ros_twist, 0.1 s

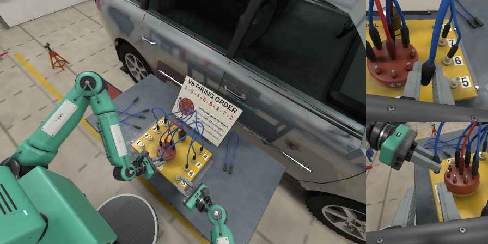R 446 -195 250, 5 95 -31, 100 -5 -1, 30. L 475 -54 199, 78 -23 -59, -29 -96 0, 15. Base. Camera 305 -279 1023, 43 30 -85, 64 -76 6

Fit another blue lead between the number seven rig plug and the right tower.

right_twist: {linear: {x: 0.002, y: -0.085, z: -0.004}, angular: {x: -0.13, y: -0.04, z: 0.02}}
right_gripper: {position: 0.030}
left_twist: {linear: {x: 0.157, y: 0.012, z: -0.012}, angular: {x: -0.07, y: -0.12, z: 0.65}}
left_gripper: {position: 0.000}
cmd_vel: {linear: {x: 0.000, y: 0.000}, angular: {z: 0.00}}
